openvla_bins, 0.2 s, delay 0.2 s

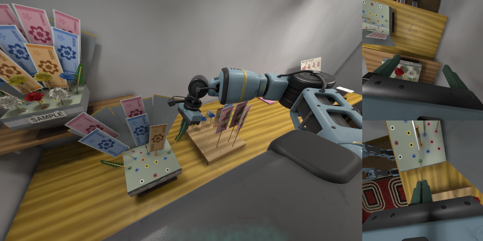R 8 45 543, -26 81 53, -43 -59 68, 3. L -535 -73 203, 0 75 66, -90 28 -33, 110. Base. Head -26 41. Camera 650, 0 -75 -66

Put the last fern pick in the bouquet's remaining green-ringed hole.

124 135 131 128 128 128 0 128 128 128 128 128 128 255 128 128 128 128 128
